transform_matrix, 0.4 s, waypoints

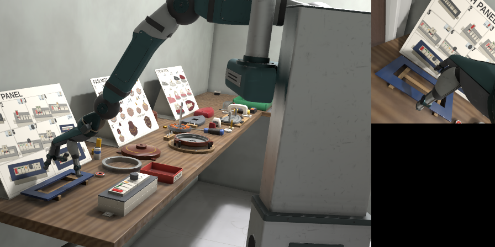R 213 641 60, -12 6 -99, 43 90 0, 69, tips 15 -11 123, 15 103 125, 6 44 74. Base. Camera -1019 438 504, 97 -12 -22, -10 -99 10
matrix: -0.893 0.432 -0.123 0.213 0.428 0.902 0.062 0.641 0.137 0.003 -0.991 0.060; gripper: 0.069; thumb: 0.015 -0.011 0.123; index: 0.015 0.103 0.125; middle: 0.006 0.044 0.074
base: 0.000 0.000 0.000

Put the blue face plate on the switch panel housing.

matrix: -0.895 0.427 -0.124 0.209 0.423 0.904 0.062 0.643 0.139 0.003 -0.990 0.023; thumb: 0.015 -0.011 0.124; index: 0.015 0.104 0.124
